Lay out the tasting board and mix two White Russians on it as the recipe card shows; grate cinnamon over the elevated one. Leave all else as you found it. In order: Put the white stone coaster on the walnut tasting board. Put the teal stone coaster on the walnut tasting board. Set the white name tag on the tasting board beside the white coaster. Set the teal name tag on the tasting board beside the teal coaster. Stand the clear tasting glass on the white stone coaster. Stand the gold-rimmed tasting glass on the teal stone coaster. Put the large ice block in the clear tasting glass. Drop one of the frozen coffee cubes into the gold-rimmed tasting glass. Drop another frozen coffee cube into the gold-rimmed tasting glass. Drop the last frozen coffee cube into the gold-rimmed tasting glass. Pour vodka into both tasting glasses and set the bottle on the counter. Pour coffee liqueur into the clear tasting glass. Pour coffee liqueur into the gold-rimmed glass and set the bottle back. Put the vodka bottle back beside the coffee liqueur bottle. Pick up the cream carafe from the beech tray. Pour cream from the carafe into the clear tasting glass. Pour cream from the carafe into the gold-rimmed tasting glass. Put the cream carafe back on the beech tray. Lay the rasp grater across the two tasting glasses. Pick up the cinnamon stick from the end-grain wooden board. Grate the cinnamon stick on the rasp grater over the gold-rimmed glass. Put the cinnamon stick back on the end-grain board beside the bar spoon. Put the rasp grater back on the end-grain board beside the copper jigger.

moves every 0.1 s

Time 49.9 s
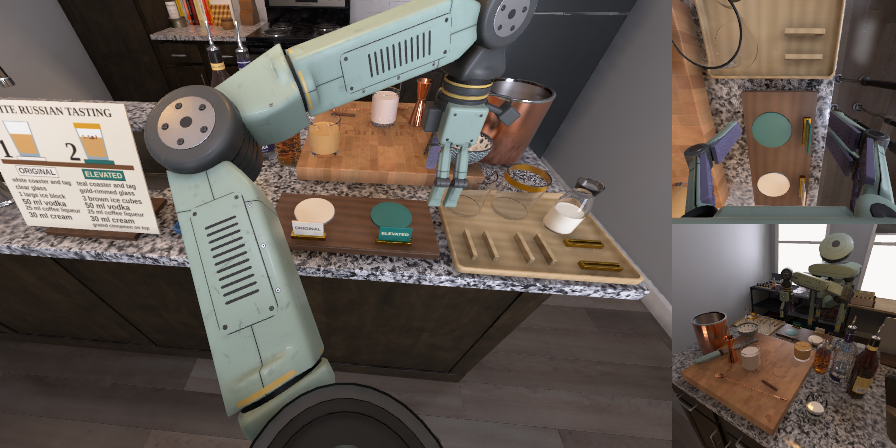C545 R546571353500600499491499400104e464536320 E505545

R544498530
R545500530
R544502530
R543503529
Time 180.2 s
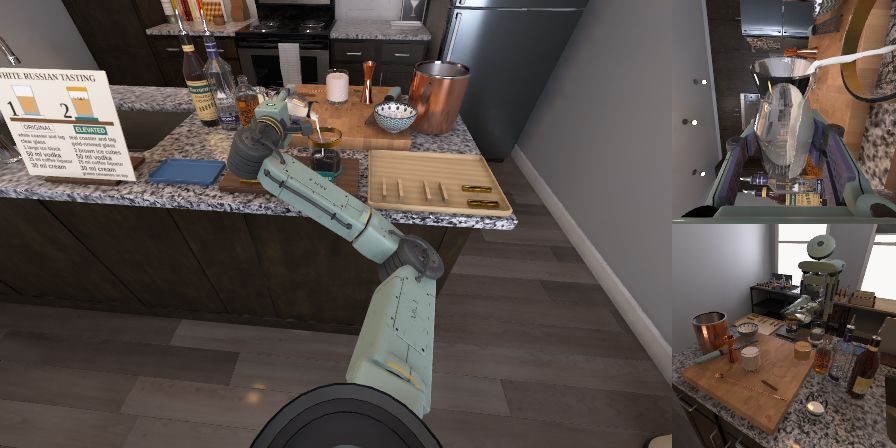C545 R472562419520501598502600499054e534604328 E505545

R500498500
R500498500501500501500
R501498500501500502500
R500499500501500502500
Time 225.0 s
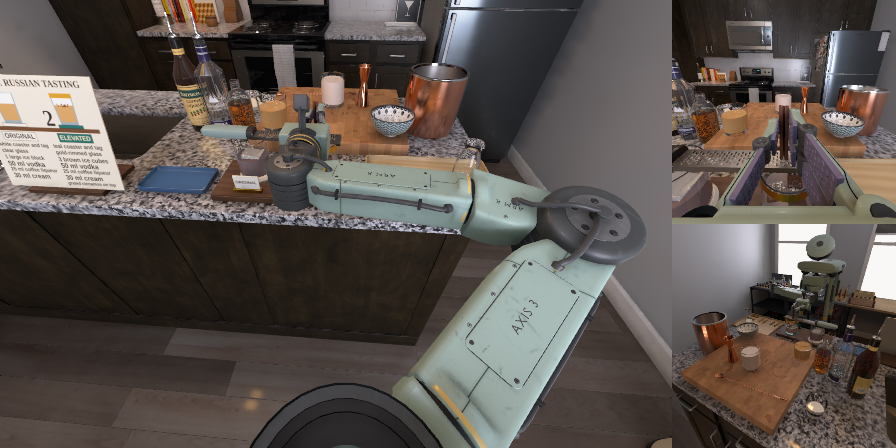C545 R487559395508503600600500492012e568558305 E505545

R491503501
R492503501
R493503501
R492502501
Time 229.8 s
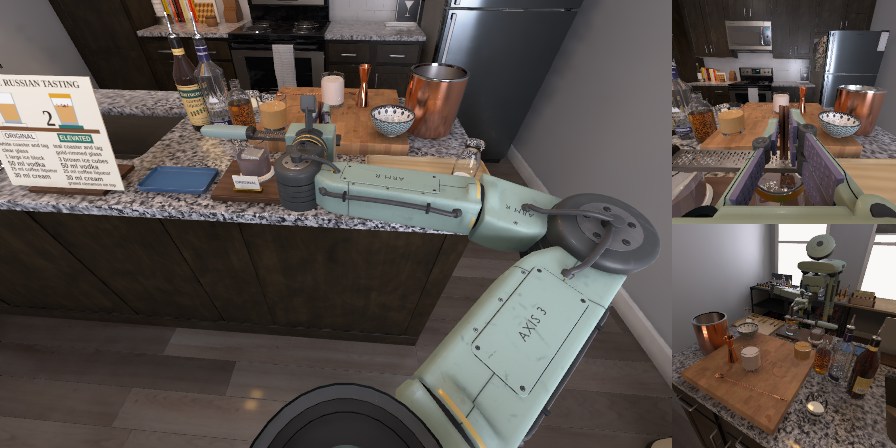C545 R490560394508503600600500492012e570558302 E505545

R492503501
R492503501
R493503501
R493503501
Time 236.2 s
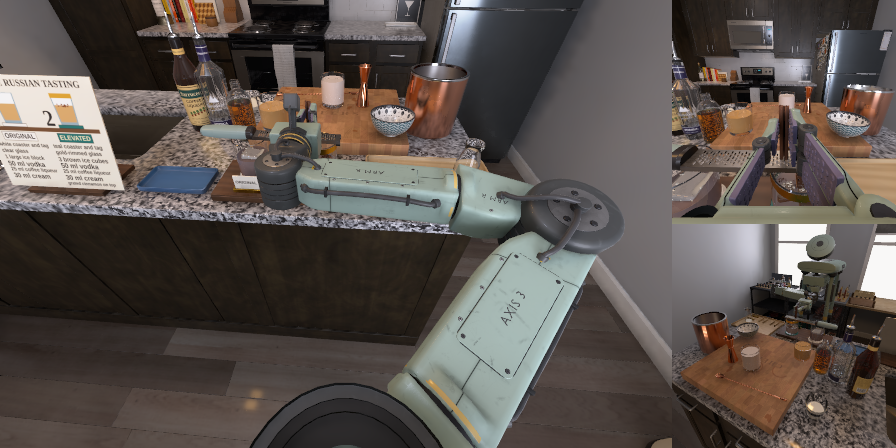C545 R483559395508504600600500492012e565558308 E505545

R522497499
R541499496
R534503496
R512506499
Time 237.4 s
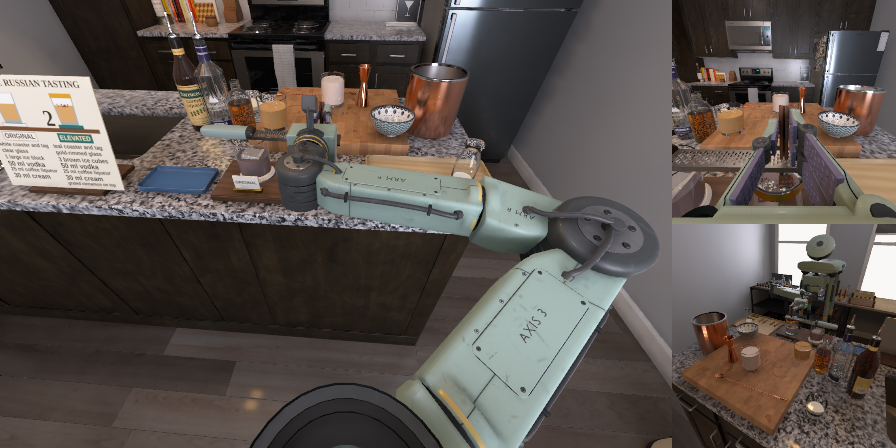C545 R491560394508503600600500492012e571559302 E505545

R493503501
R493503501
R492503501
R492503501
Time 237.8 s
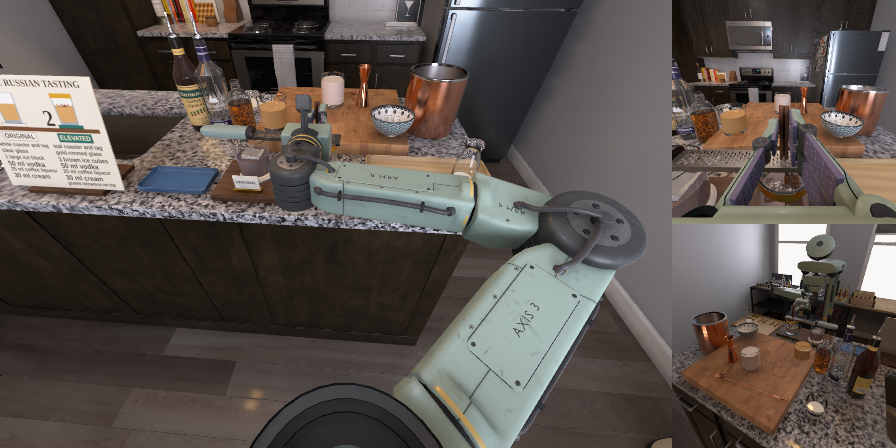C545 R488560395508503600600500492012e569559304 E505545

R492503501
R492503501
R492503501
R492503501
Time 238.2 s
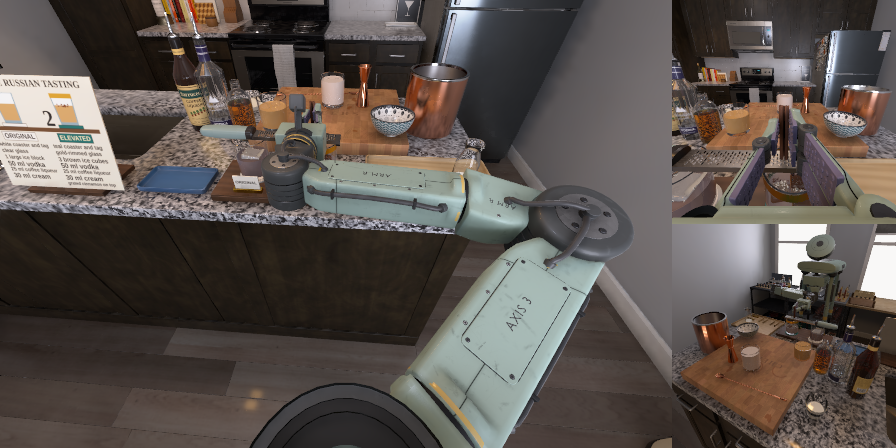C545 R486560395508503600600500492012e567559306 E505545

R492503501
R492502501
R494500501
R500497500
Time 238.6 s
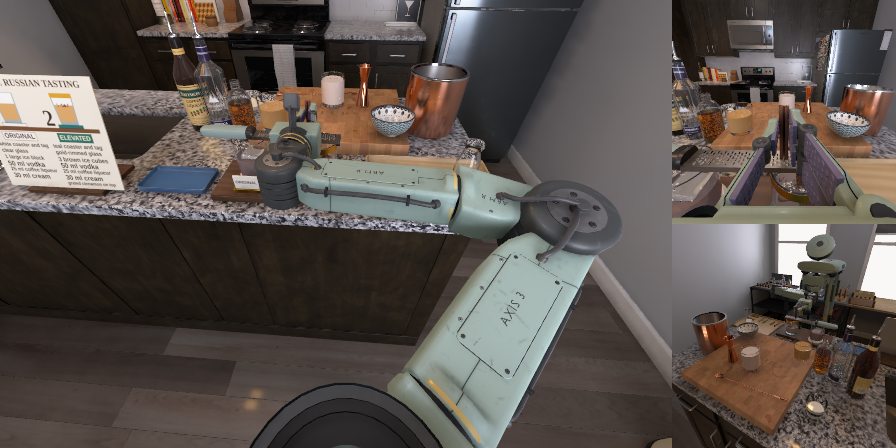C545 R483559395508504600600500492012e565558308 E505545

R522497498
R541499496
R533503497
R512506499
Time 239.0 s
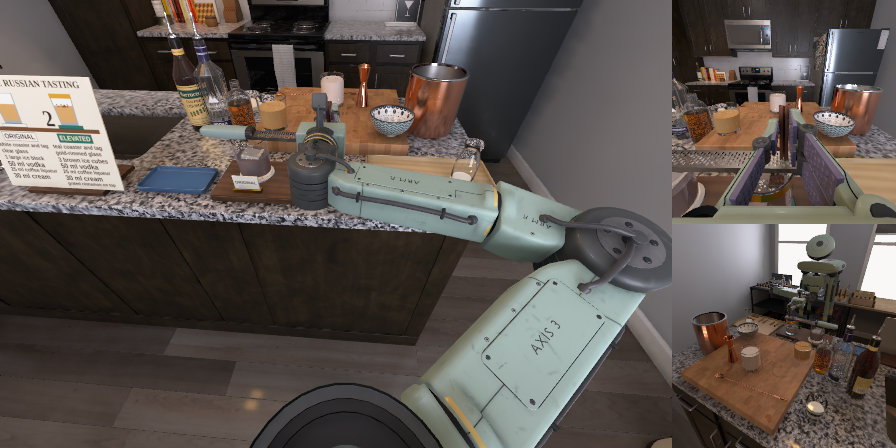C545 R495559394508504600600500492012e573560298 E505545

R496505501
R493503501
R493503501
R493503501
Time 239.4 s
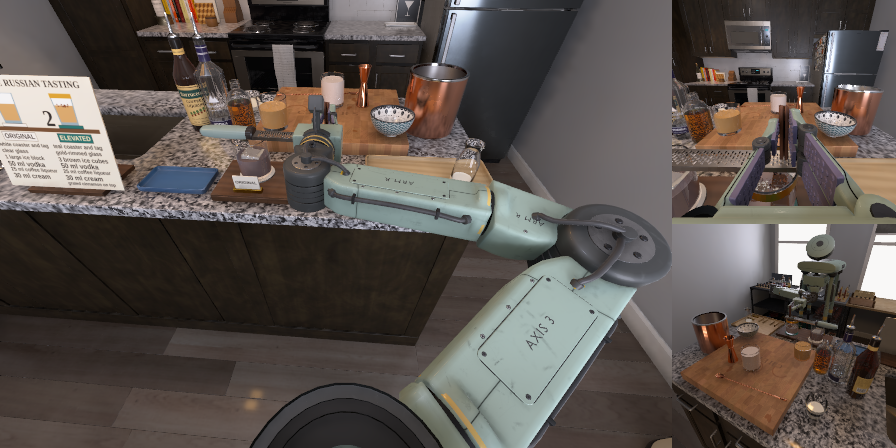C545 R494560394508503600600500492012e573560300 E505545

R492503501
R492503501
R492503501
R492503501
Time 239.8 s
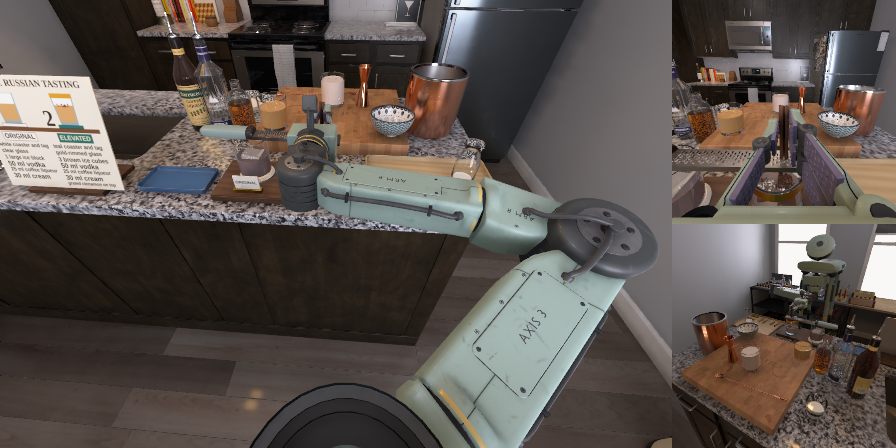C545 R491560394508503600600500492012e571560302 E505545

R492503501
R492503501
R492503501
R492503501
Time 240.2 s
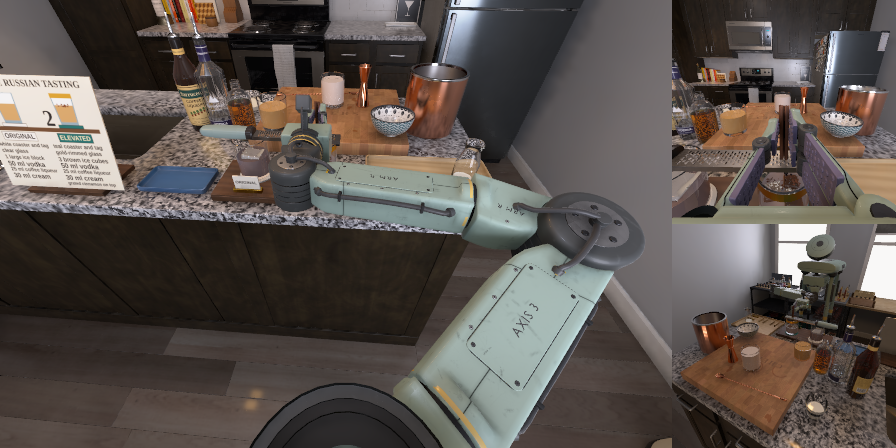C545 R489560394508503600600500492012e569560304 E505545

R492503501
R492503501
R492503501
R492503501
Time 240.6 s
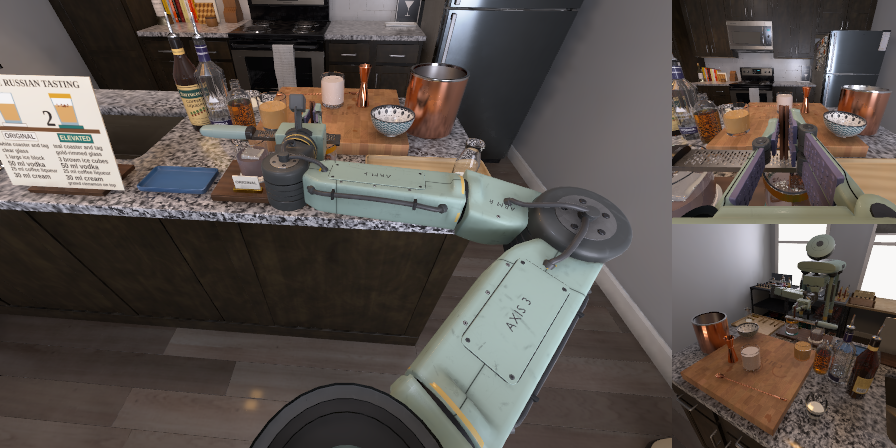C545 R486560395508503600600500492012e567559307 E505545

R492503501
R492502501
R494499501
R497497501
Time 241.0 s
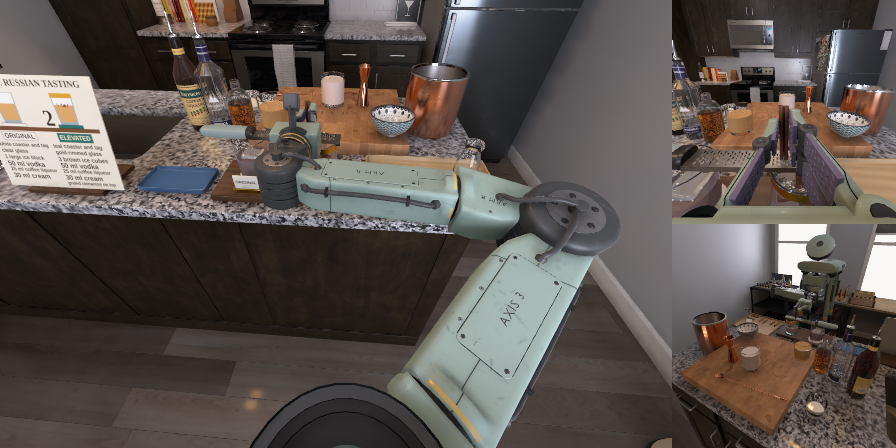C545 R483559395508504600600500492012e565559308 E505545

R499496500
hold
hold
hold
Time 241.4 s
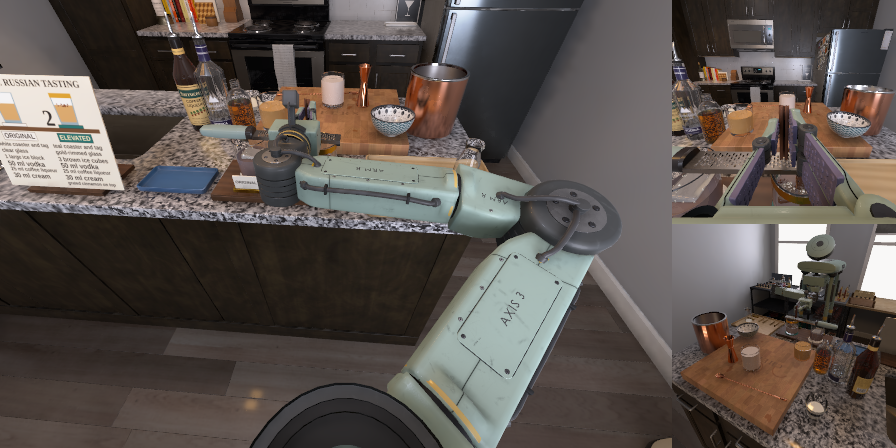C545 R483558395508504600600500492012e565558308 E505545

hold
hold
hold
hold
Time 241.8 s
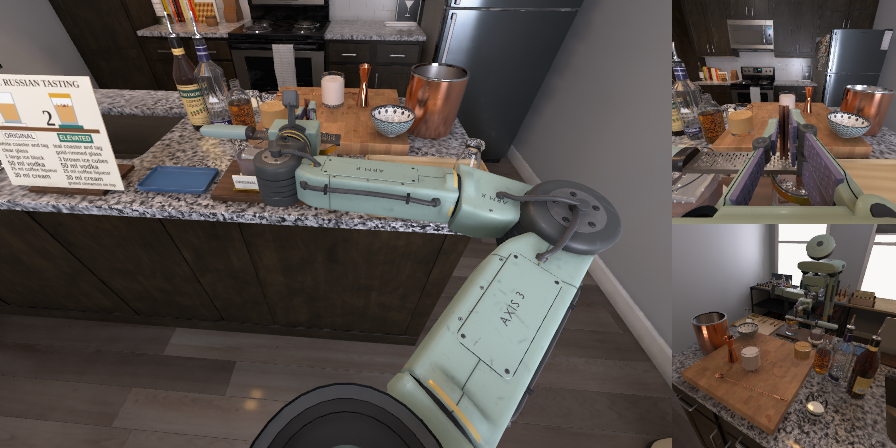C545 R483558395508504600600500492012e565558308 E505545

hold
R523501499
R543502497e531504463
R535504497
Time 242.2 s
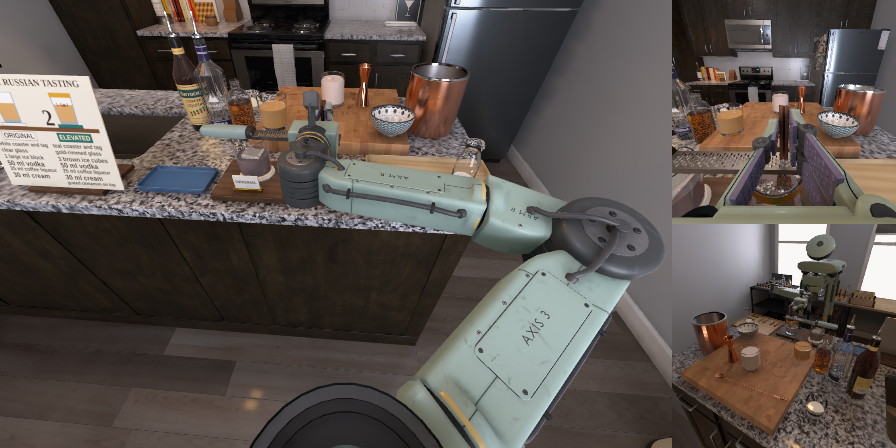C545 R494559394508504600600500492012e571559301 E505545

R513506498
R497505501
R493503501
R492503501
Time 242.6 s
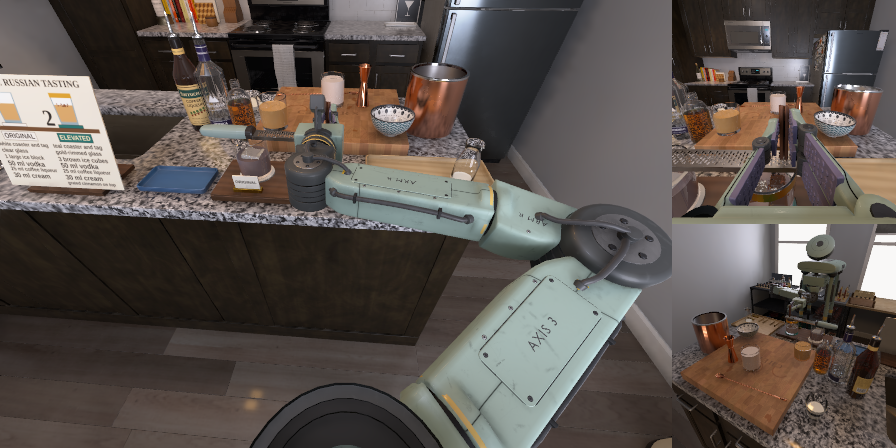C545 R494559394508503600600500492012e573560299 E505545

R492503501
R493503501
R492503501
R492503501
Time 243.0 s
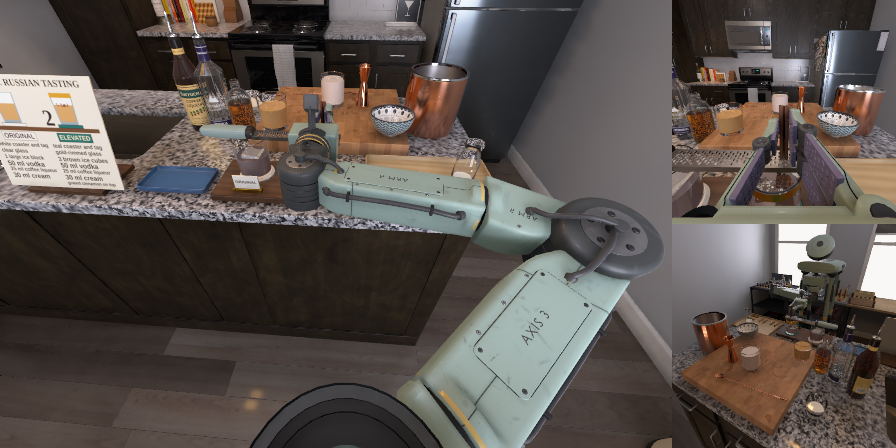C545 R492559394508503600600500492012e571559302 E505545

R492503501
R493503501
R492503501
R492503501
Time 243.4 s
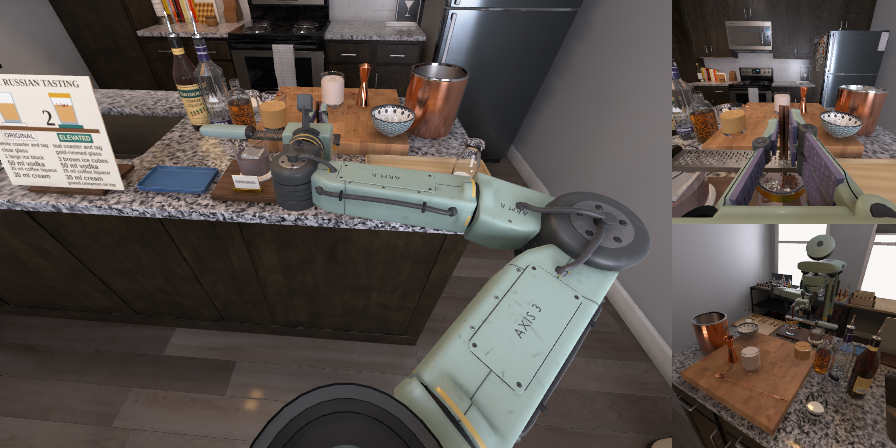C545 R489559395508503600600500492012e569559304 E505545

R492503501
R493503501
R492503501
R492503501
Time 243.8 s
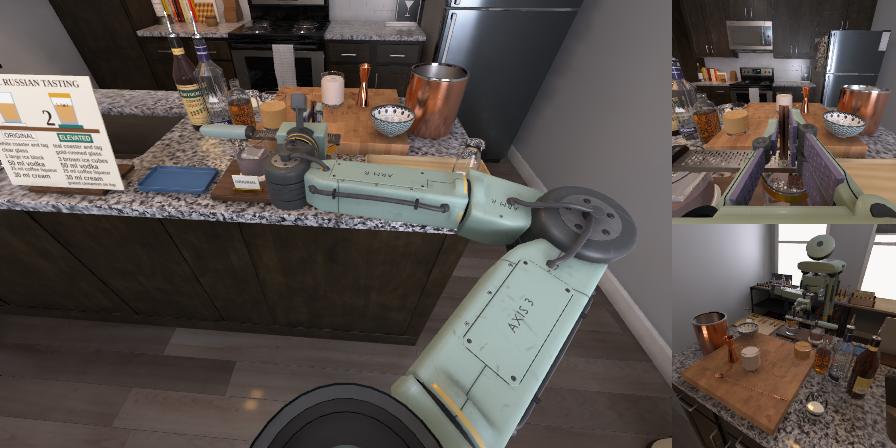C545 R486559395508503600600500492012e568559306 E505545

R492503501
R493503501
R493502501
R494500500
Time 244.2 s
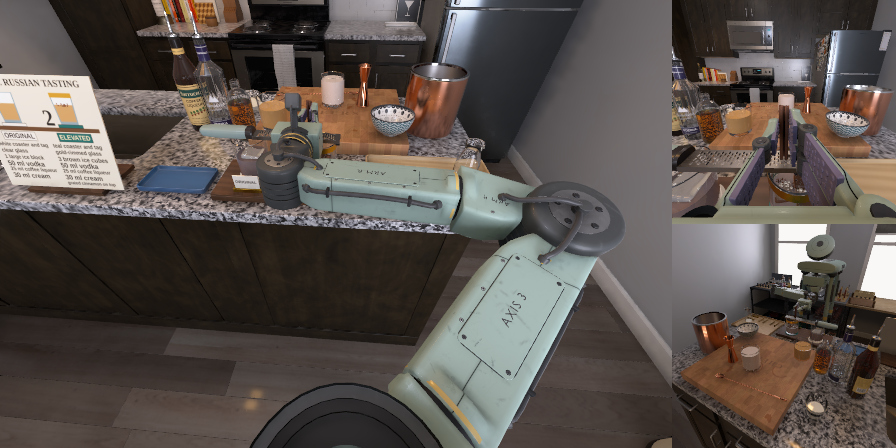C545 R484559395508503600600500492012e566558308 E505545

R500497500
R522497498
R541499497
R534503497
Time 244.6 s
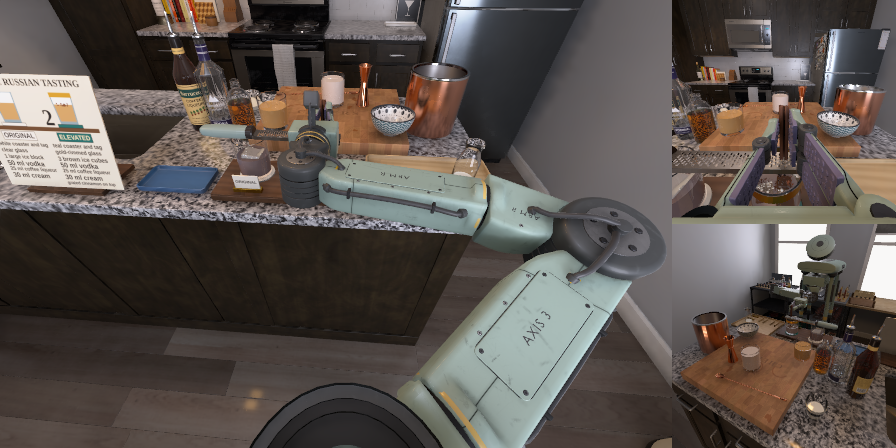C545 R494559394508504600600500492012e571559301 E505545

R512506499
R496505501
R493503501
R493503501
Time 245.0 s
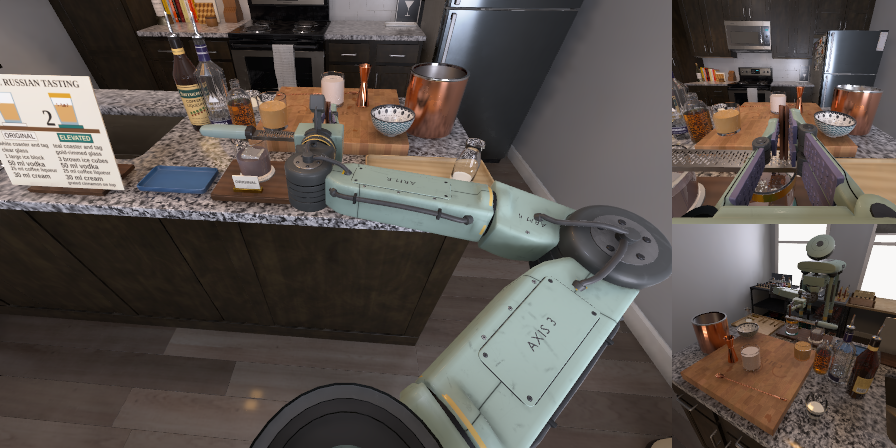C545 R494559394508503600600500492012e573560300 E505545

R493503501
R492503501
R492503501
R491503501
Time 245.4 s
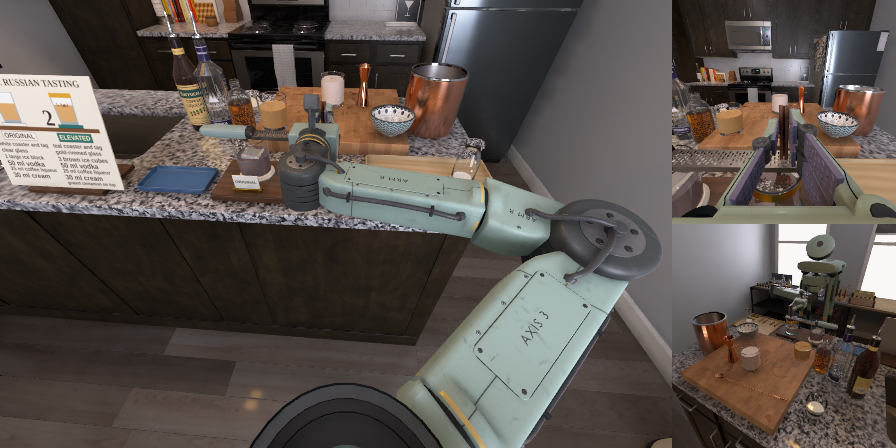C545 R491559394508503600600500492012e571560302 E505545

R492503501
R492503501
R492503501
R492503501
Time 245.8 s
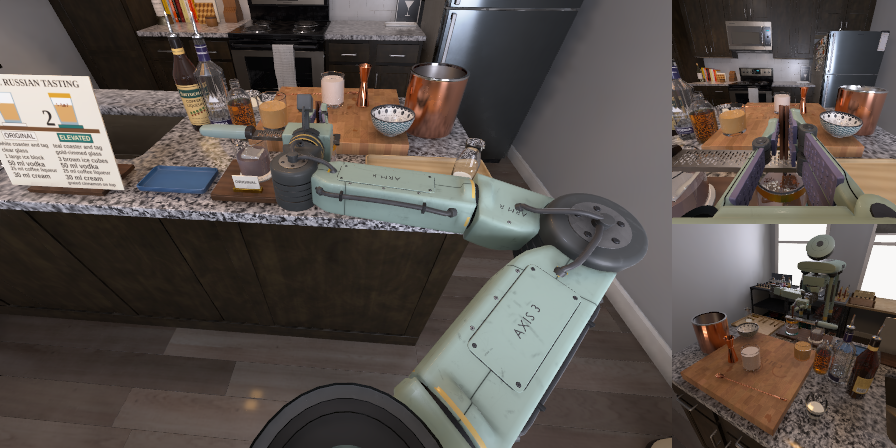C545 R489559395508503600600500492012e569560304 E505545

R492503501
R492503501
R492503501
R492503501
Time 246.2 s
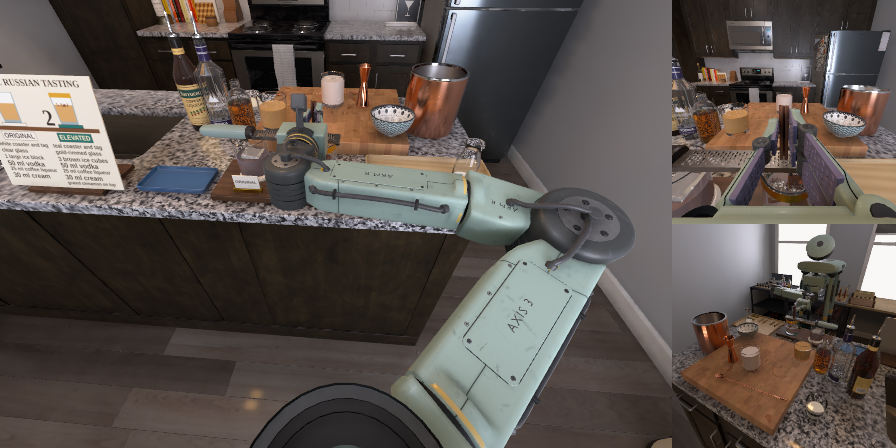C545 R486559395508503600600500492012e568559306 E505545

R492503501
R492503501
R493502501
R494500500
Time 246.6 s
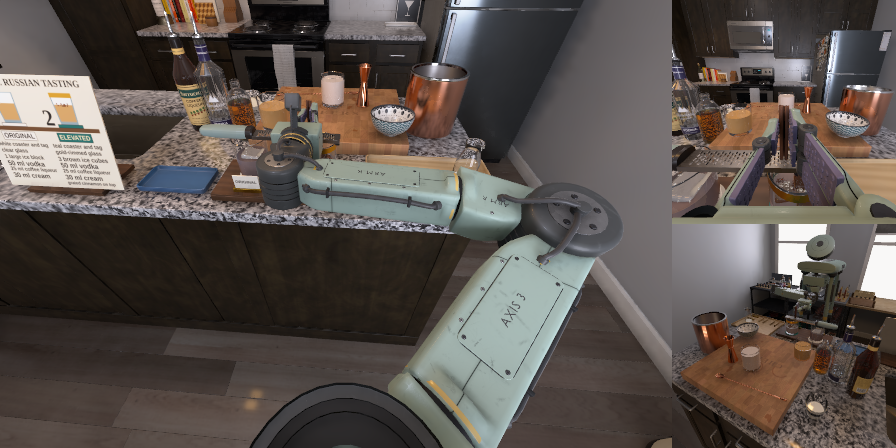C545 R484559395508503600600500492012e566559308 E505545

R500497500
R522497498
R541499497
R533503497
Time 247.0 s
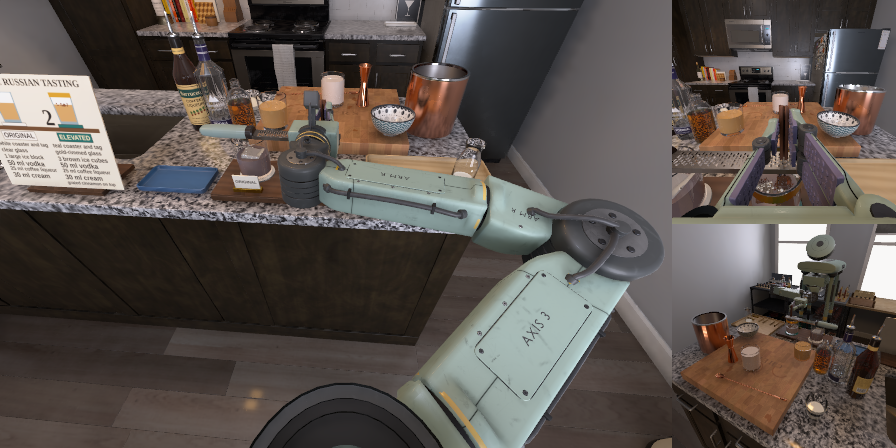C545 R494559394508504600600500492012e571560301 E505545

R512506499
R497505501
R493503501
R493503501
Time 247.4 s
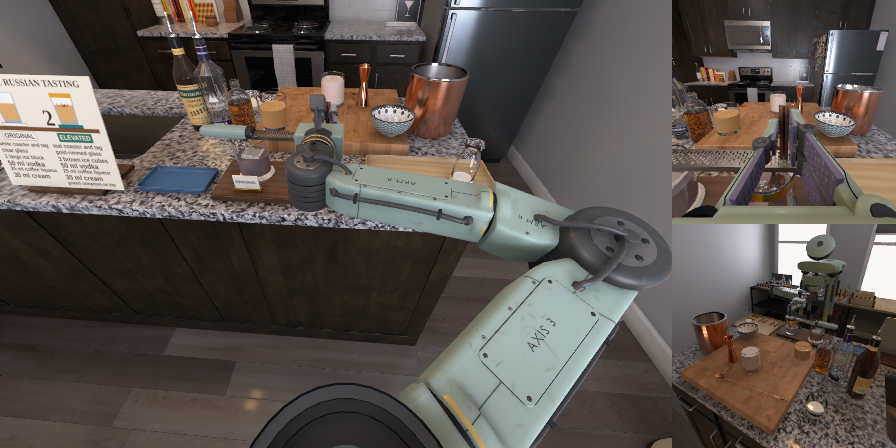C545 R494559394508503600600500492012e573561300 E505545

R492503501
R492503501
R492503501
R492503501
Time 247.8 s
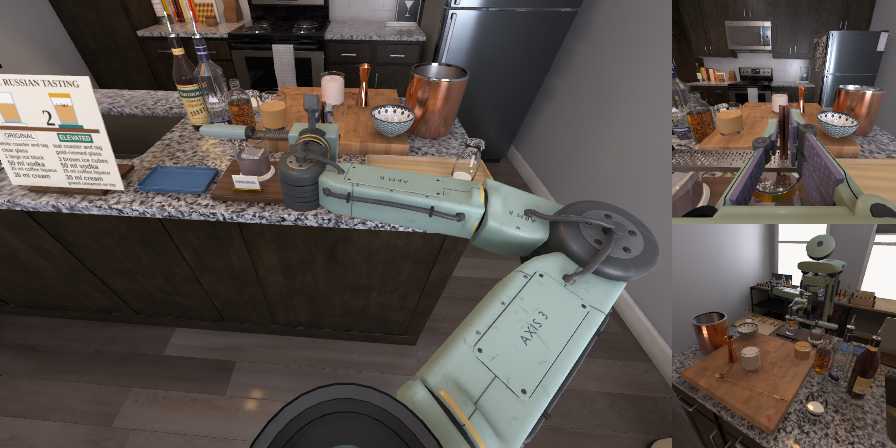C545 R491559394508503600600500492012e571560302 E505545

R492503501
R492503501
R492503501
R492503501
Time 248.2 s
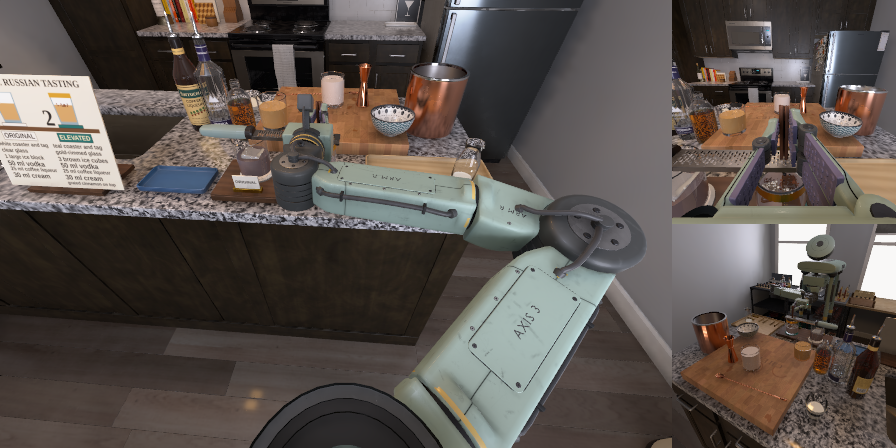C545 R489559394508503600600500492012e570560304 E505545

R492503501
R492503501
R492503501
R492503501
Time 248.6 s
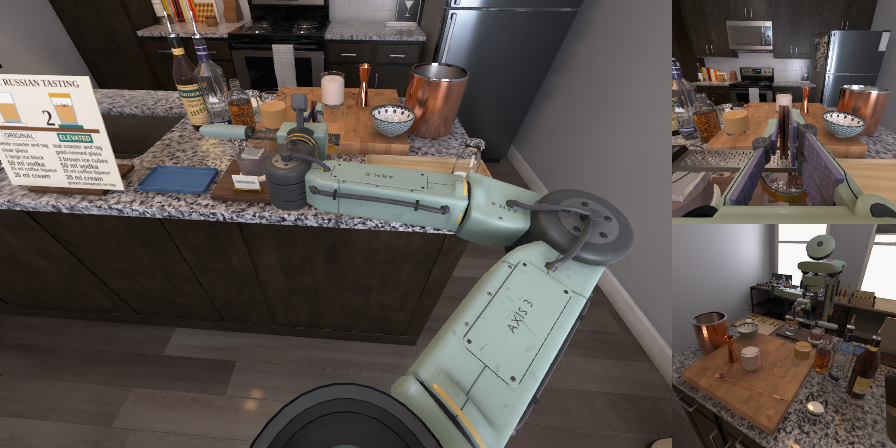C545 R486559395508503600600500492012e568560306 E505545

R492503501
R492503501
R492502501
R493499501
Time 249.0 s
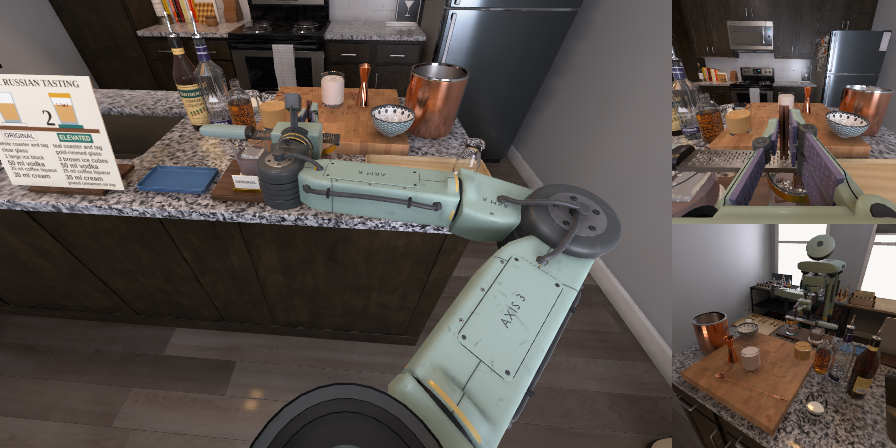C545 R484559395508503600600500492012e566559308 E505545

R496497500
R498496500
hold
hold
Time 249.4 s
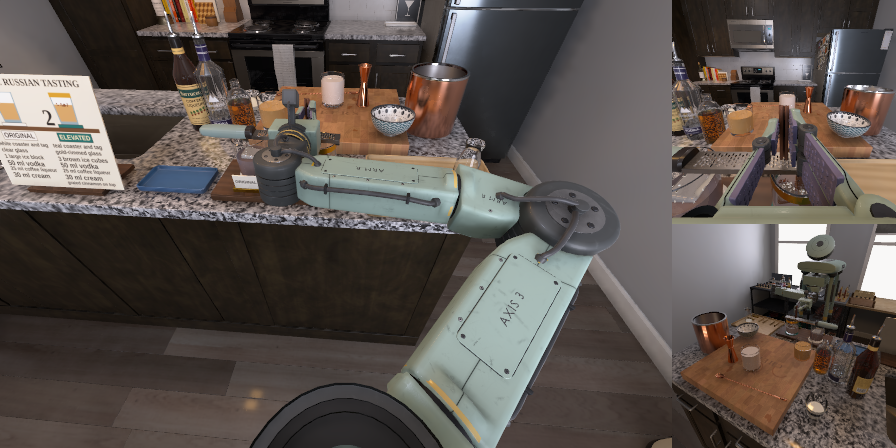C545 R483558395508504600600500492012e565559309 E505545

hold
hold
R524501498
R544502496e531505463
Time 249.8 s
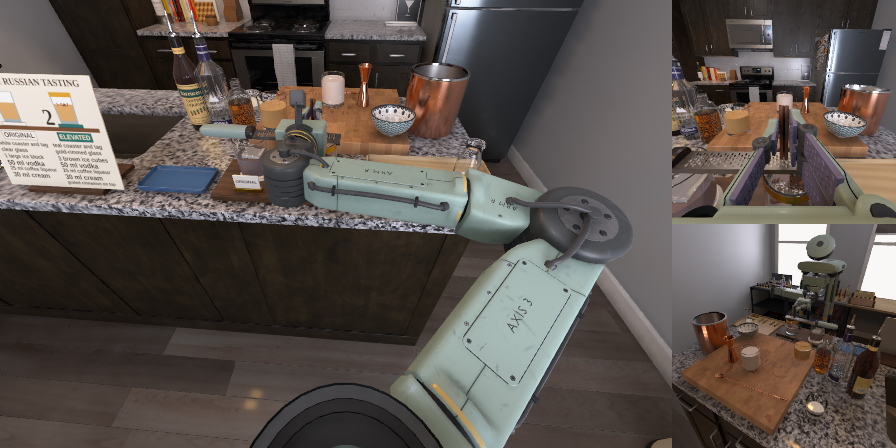C545 R486558395508504600600500492012e568559306 E505545

R536504497
R511506499
R496506501
R493503500
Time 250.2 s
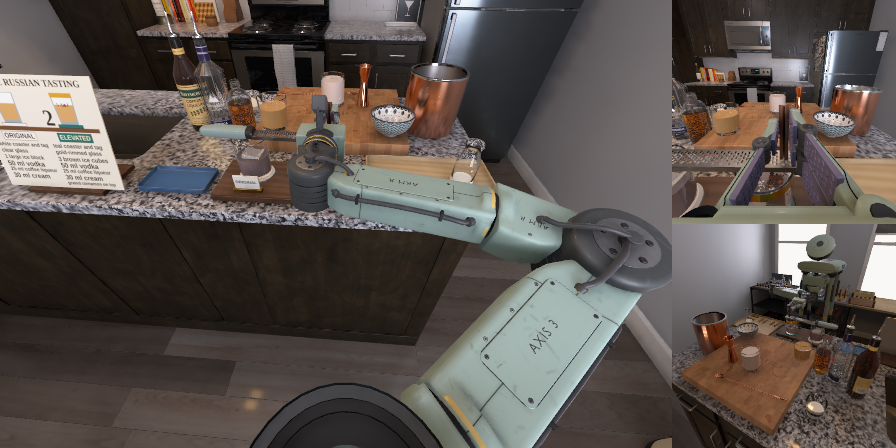C545 R495560394508503600600500492012e574561299 E505545

R493503501
R492503501
R492503501
R492503501
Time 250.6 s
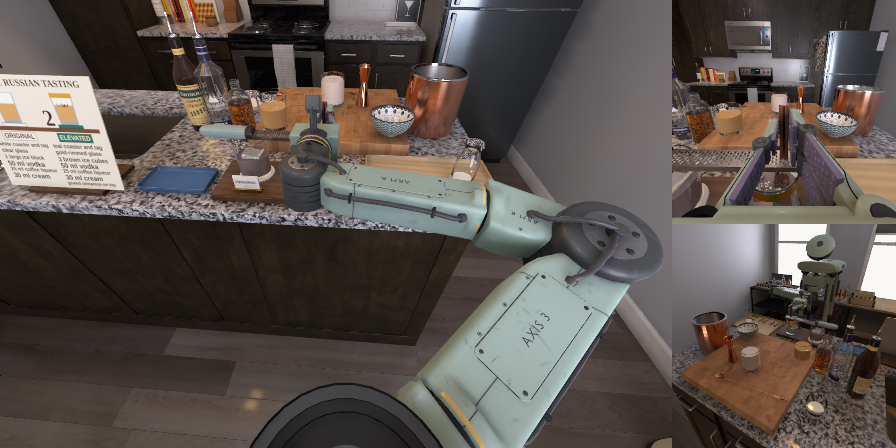C545 R492560394508503600600500492012e572560301 E505545

R492503501
R492503501
R493503501
R493503501
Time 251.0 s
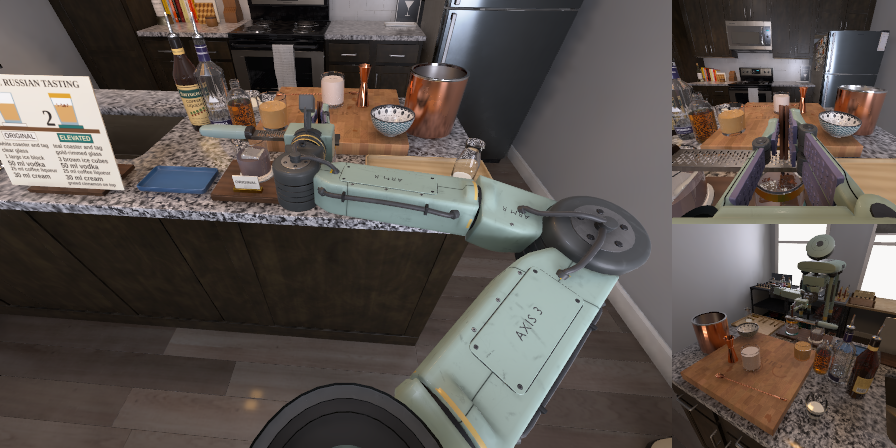C545 R490559394508503600600500492012e570560303 E505545

R492503501
R492503501
R492503501
R492503501
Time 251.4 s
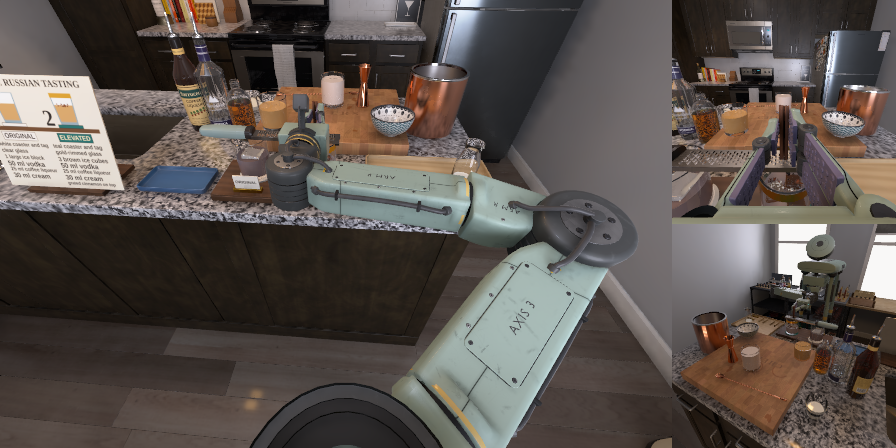C545 R487559395508503600600500492012e568560306 E505545

R492503501
R492503501
R492503501
R492502501
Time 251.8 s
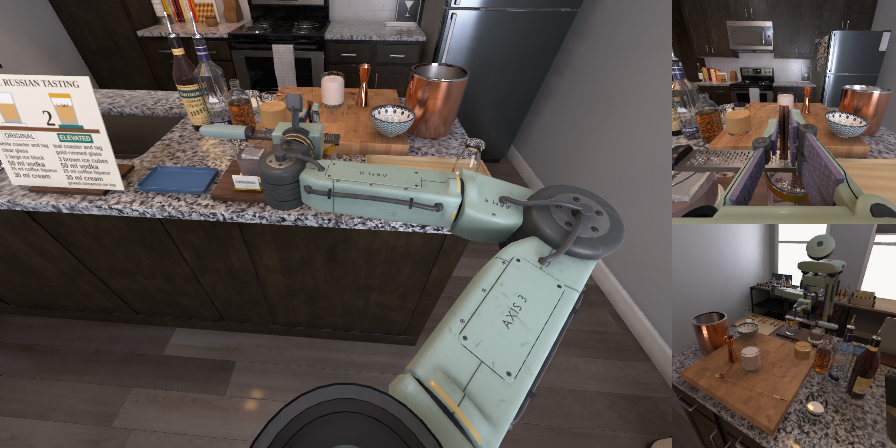C545 R485559395508503600600500492012e566559308 E505545

R494500501
R501497500
R522497498
R541498496
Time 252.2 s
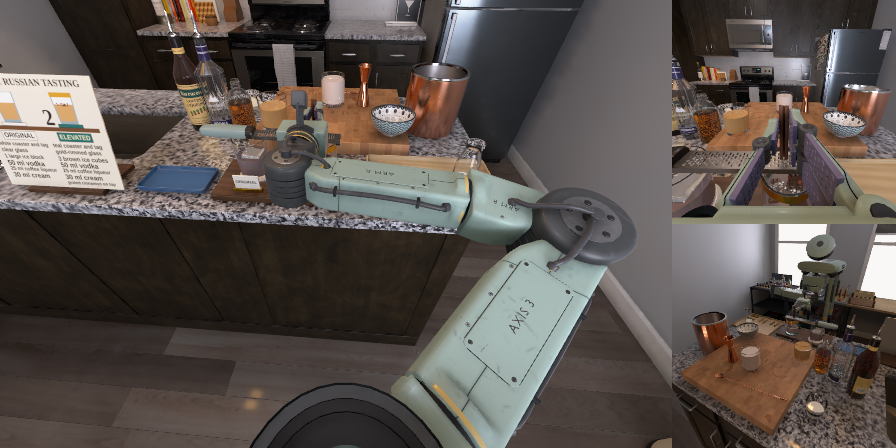C545 R489559394508504600600500492012e568559306 E505545

R534503497
R512506499
R496506501
R493503501
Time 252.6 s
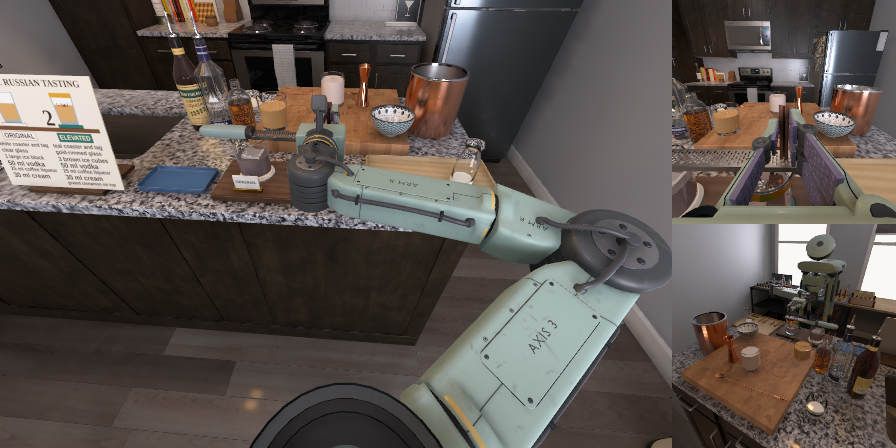C545 R494560394508503600600500492012e574561299 E505545

R493503501
R493503501
R492503501
R492503501
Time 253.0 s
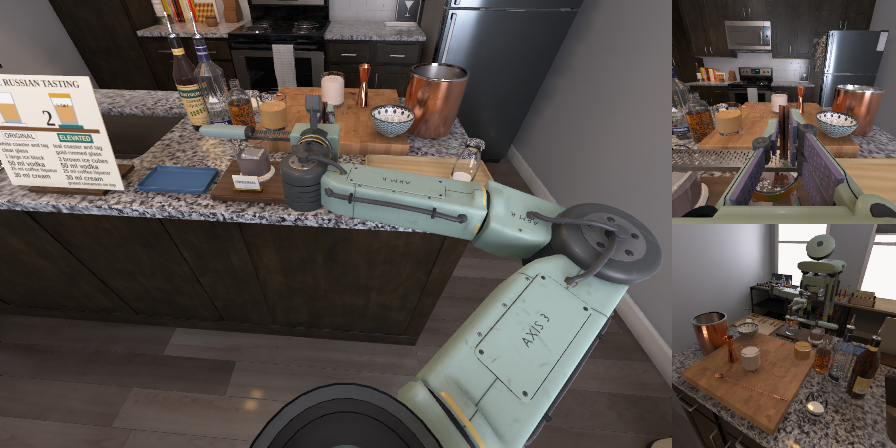C545 R492560394508503600600500492012e572561301 E505545

R492503501
R492503501
R492503501
R492503501
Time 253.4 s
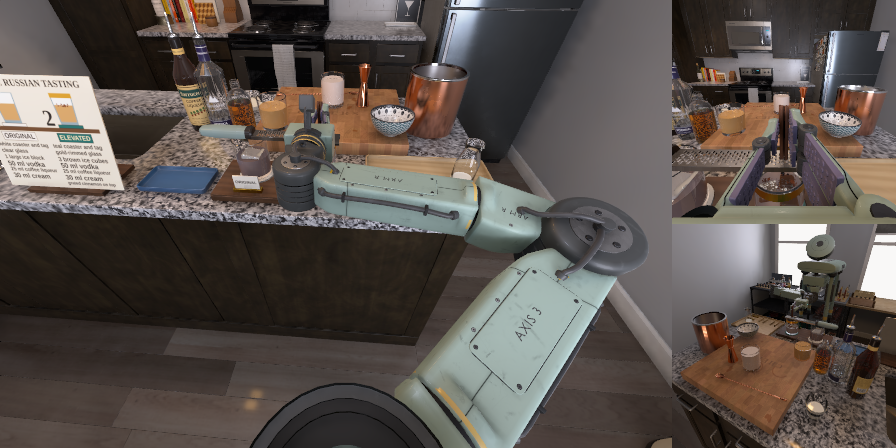C545 R490559394508503600600500492012e570561304 E505545

R492503501
R492503501
R492503501
R492503501
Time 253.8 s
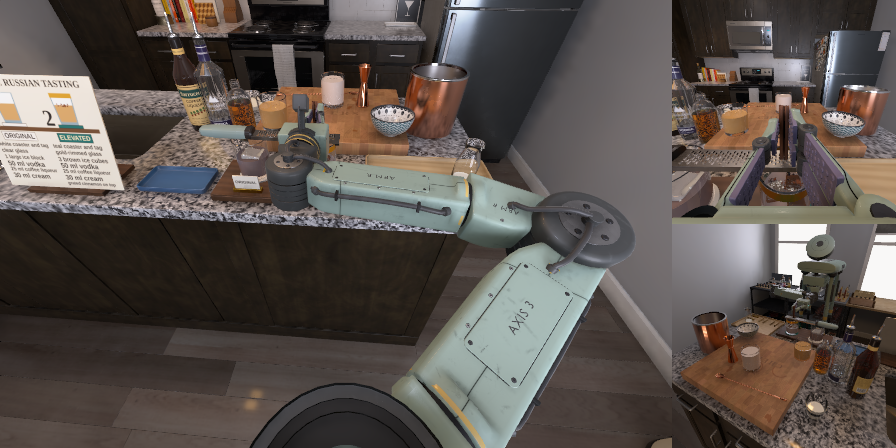C545 R487559395508503600600500492012e568560306 E505545

R492503501
R493503501
R492503501
R492502501
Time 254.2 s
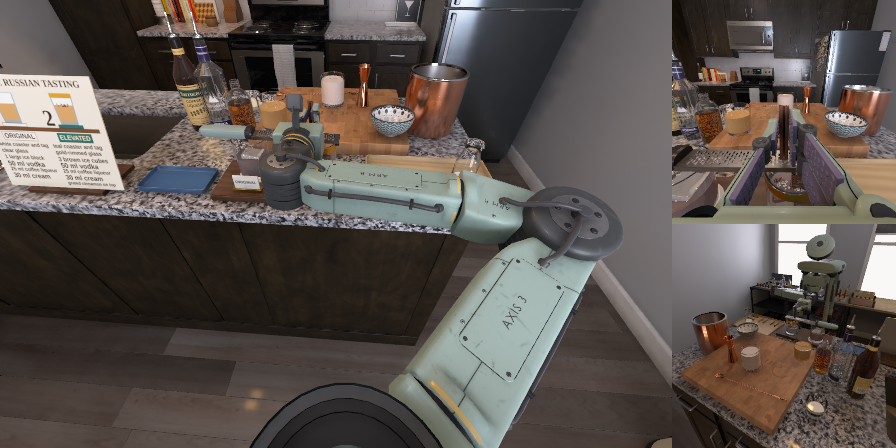C545 R484559395508503600600500492012e566560308 E505545

R494499501
R500497500
R522497498
R541499496
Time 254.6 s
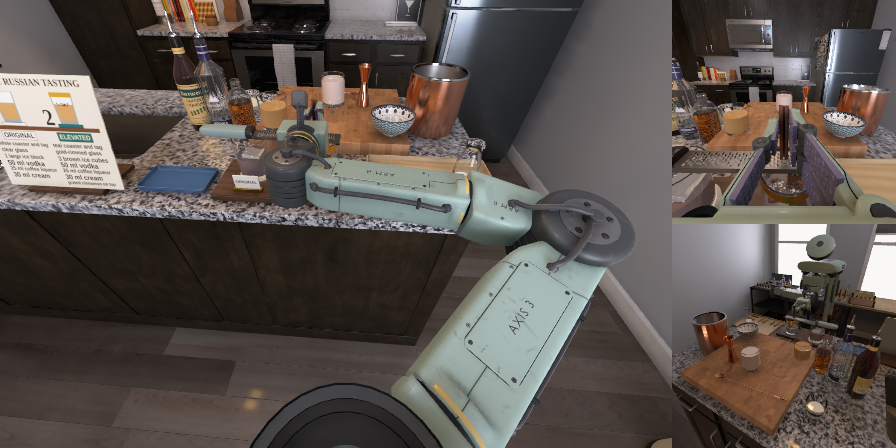C545 R487559394508504600600500492012e568560306 E505545

R533503497
R512506499
R496506501
R493503501
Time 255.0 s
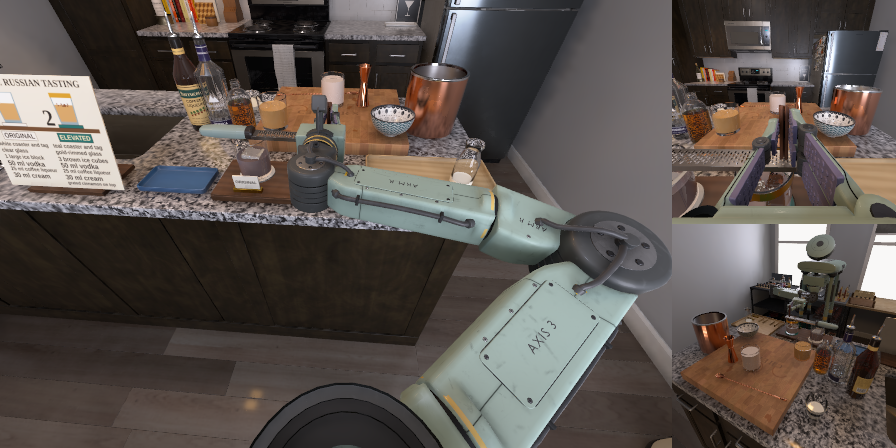C545 R495560394508503600600500492012e574562299 E505545

R493503501
R493503501
R492503501
R492503501
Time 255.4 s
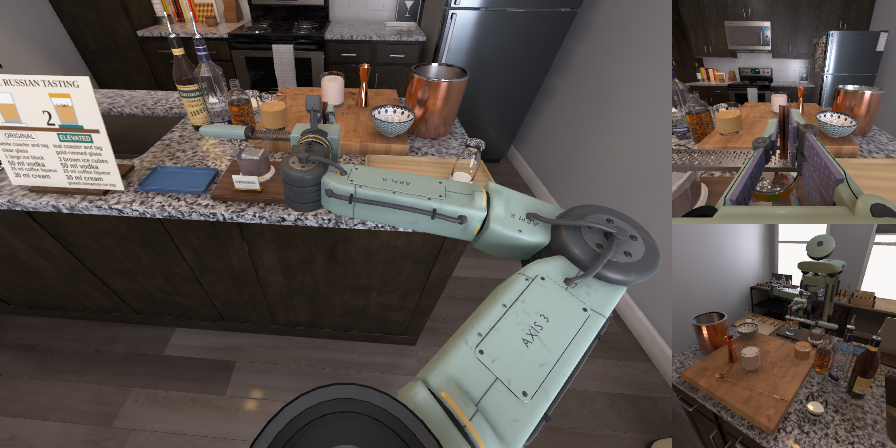C545 R492560394508503600600500492012e572562301 E505545

R492503501
R492503501
R492503501
R492503501
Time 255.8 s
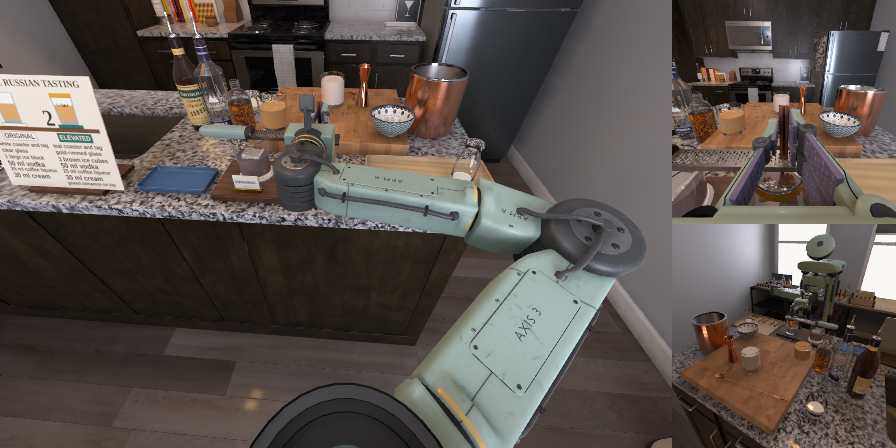C545 R490559394508503600600500492012e570561304 E505545

R492503501
R492503501
R492503501
R492503501e495496505
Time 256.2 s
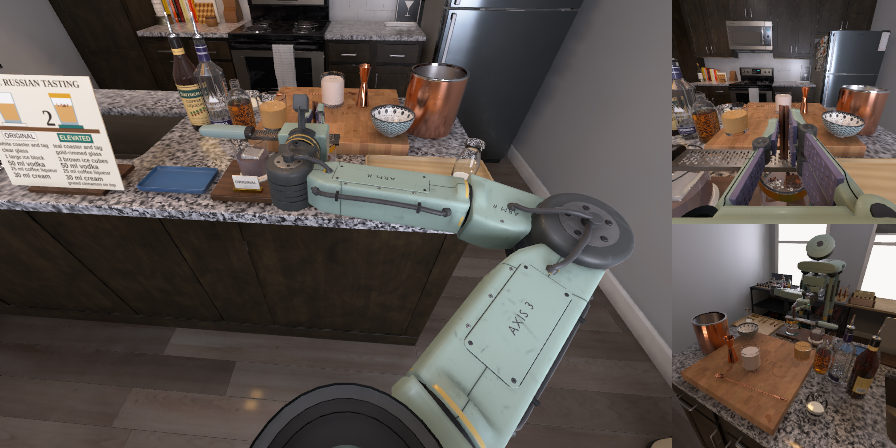C545 R487559395508503600600500492012e568561306 E505545

R492503501
R492503501
R492503501
R492502501
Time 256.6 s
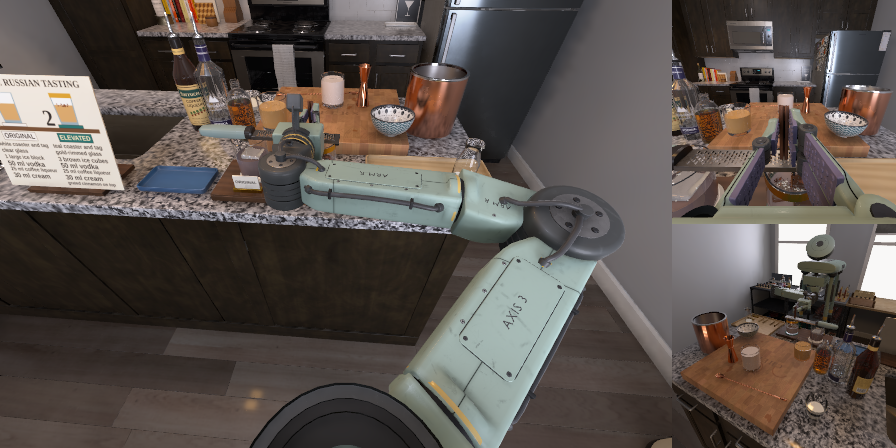C545 R484559395508503600600500492012e566560308 E505545

R494499501
R496497501
R499496500
R500497500
